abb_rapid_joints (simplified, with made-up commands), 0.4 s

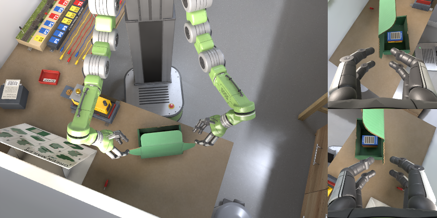R joints 12 32 58 13 84 -131 40, 648 -166 1034, 5 58 -82, 100 4 9, 34, tips 18 -25 147, 18 25 146, -18 25 146, -18 -25 147. L joints 15 21 56 35 95 -138 51, 629 173 1042, 14 -64 -76, -99 -3 -16, 35, tips 18 26 147, 18 -26 146, -18 -25 146, -18 25 147. Torso joints 730. Base. Camera 991 -36 2281, -38 5 -92, 8 100 2
T_ROB_R: MoveAbsJ [11.6,32.3,57.7,12.5,83.8,-130.7,40.3], v10, fine, tool0;
T_ROB_R: g_MoveTo 34.3;
T_ROB_R: Set_thumb [18.3,-25.5,146.8];
T_ROB_R: Set_index [18.4,24.8,146.3];
T_ROB_R: Set_middle [-18.4,24.9,146.4];
T_ROB_R: Set_ring [-18.4,-25.4,146.6];
T_ROB_L: MoveAbsJ [14.8,20.5,56.3,34.8,95.3,-137.7,50.8], v10, fine, tool0;
T_ROB_L: g_MoveTo 35.3;
T_ROB_L: Set_thumb [18.3,25.6,146.9];
T_ROB_L: Set_index [18.4,-25.7,146.3];
T_ROB_L: Set_middle [-18.4,-25.4,146.4];
T_ROB_L: Set_ring [-18.4,25.1,146.6];
Set_torso [730.1];
Set_base [0.0,0.0,0.0];

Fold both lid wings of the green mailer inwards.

T_ROB_R: MoveAbsJ [11.6,32.1,57.9,12.5,83.9,-130.8,40.4], v10, fine, tool0;
T_ROB_R: g_MoveTo 34.8;
T_ROB_R: Set_thumb [18.3,-25.7,146.8];
T_ROB_R: Set_index [18.4,25.1,146.4];
T_ROB_R: Set_middle [-18.4,25.2,146.5];
T_ROB_R: Set_ring [-18.4,-25.0,146.5];
T_ROB_L: MoveAbsJ [13.4,24.2,54.8,31.8,90.9,-139.2,53.7], v40, fine, tool0;
T_ROB_L: Set_thumb [18.3,24.9,146.9];
T_ROB_L: Set_index [18.4,-26.1,146.9];
T_ROB_L: Set_middle [-18.4,-25.2,146.3];
T_ROB_L: Set_ring [-18.4,25.2,146.5];
